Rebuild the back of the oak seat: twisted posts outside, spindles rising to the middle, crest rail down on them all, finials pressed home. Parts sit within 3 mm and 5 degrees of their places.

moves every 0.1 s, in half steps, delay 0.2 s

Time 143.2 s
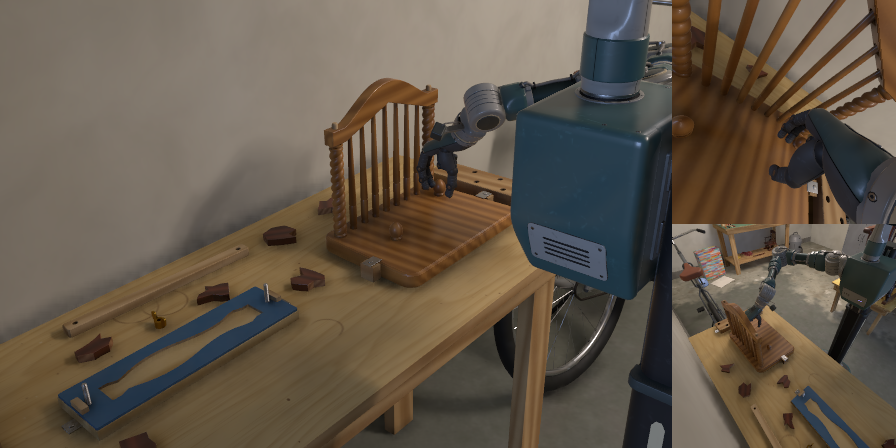C528 R548674606500600500440500580043t515517624i524575625m506576626r490540566l479539559e644609578

R507468511503490502500e519478492
R512466517505480507500e531478486
R514478518508470509500e536484483
R514482518510466510500
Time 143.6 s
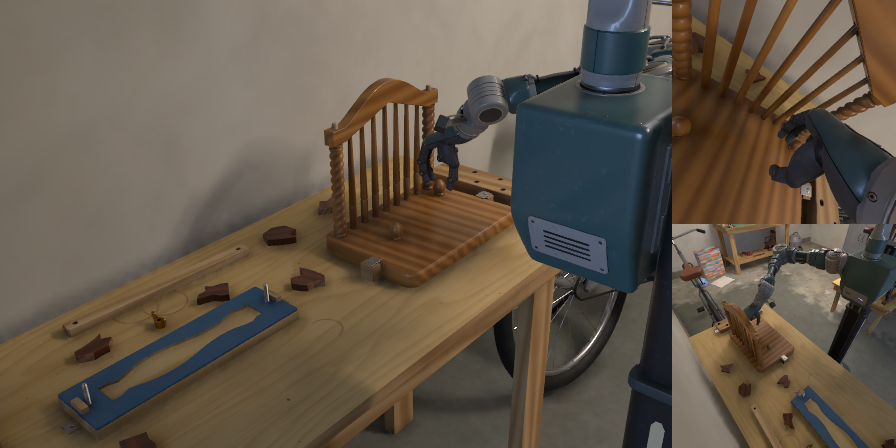C528 R549670607499600501436498577043t515517624i524575625m506576626r490540566l479539559e646606578

R514488518508464512500
R514494518508464512500
R514498518511466512500
R512500517511466512500
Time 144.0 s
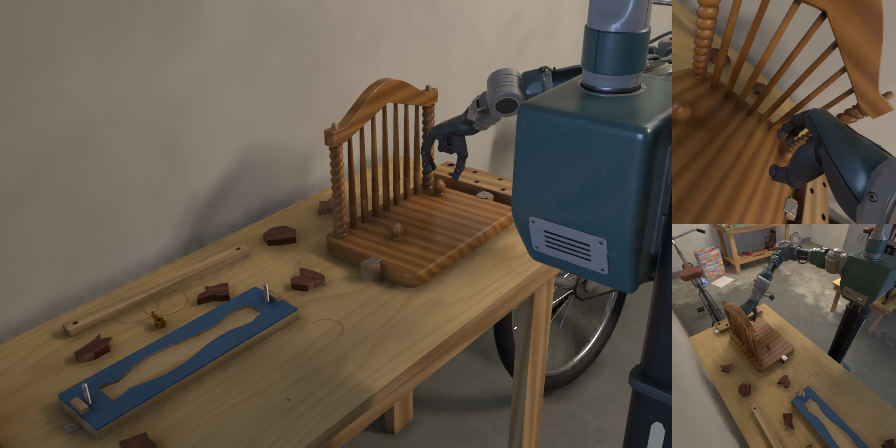C528 R551667612490599506420488558043t515517624i524575625m506576626r490540566l479539559e653603574

R511504519510466510500
R511506519510466510500
R511506519510468510500
R511508519510468510500
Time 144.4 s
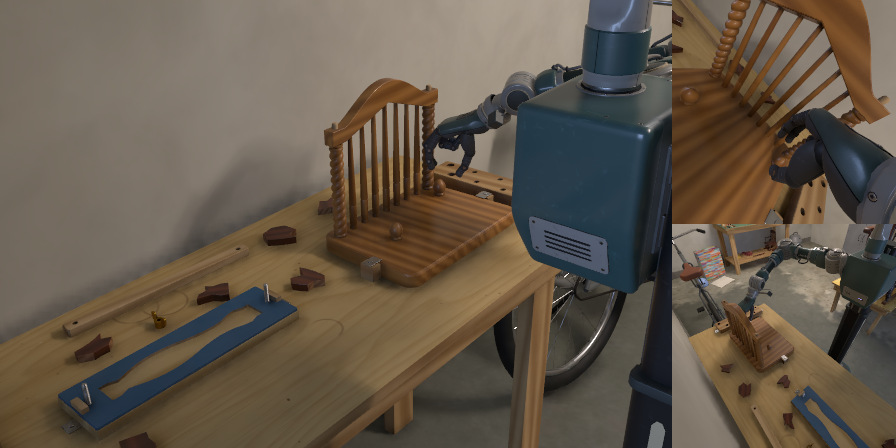C528 R553667617480598509409478536043t515517624i524576625m506576626r490540566l479539559e656602572

R508508519510468510500
R507514521508470509500
R507518526507474508500
R506520525505482507500
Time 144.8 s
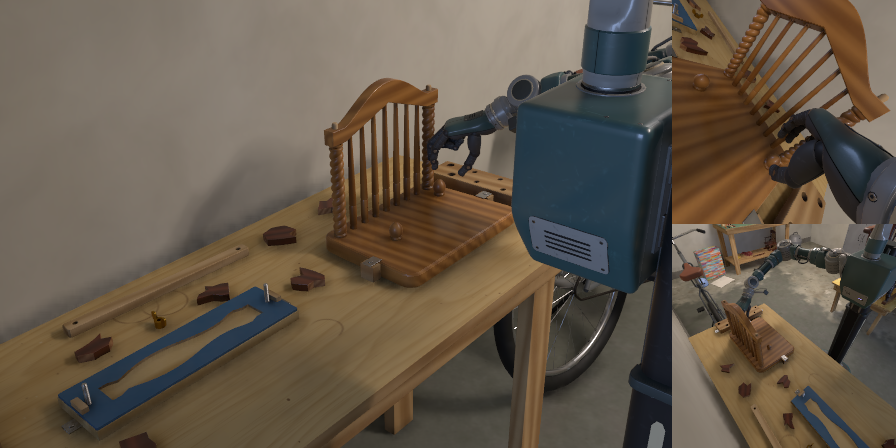C528 R555669622471595510406470514043t515517624i524576625m506576626r490540566l479539559e656603572

R500520516505490504500
R498514506
hold
hold
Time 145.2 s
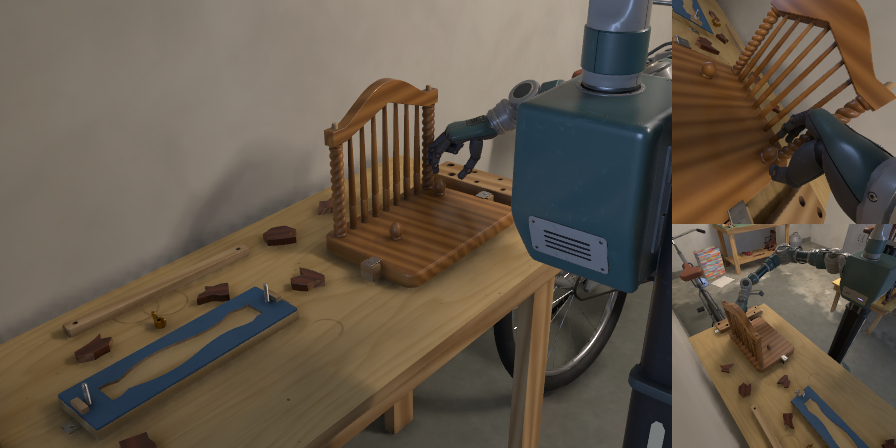C528 R556674627467594510406466502043t515517624i524575625m506576626r490540566l479539559e652608574

hold
hold
R494512498
R490524500
R487530500
